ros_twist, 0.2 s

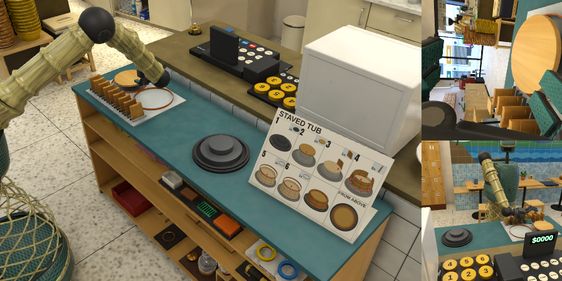R 839 -122 144, 24 95 -20, -19 -16 -97, 112. Camera -227 -1496 1052, 59 51 -62, 65 -76 0

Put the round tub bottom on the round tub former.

twist: {linear: {x: -0.003, y: -0.058, z: -0.065}, angular: {x: -0.36, y: -0.33, z: 0.19}}
gripper: {position: 0.112}
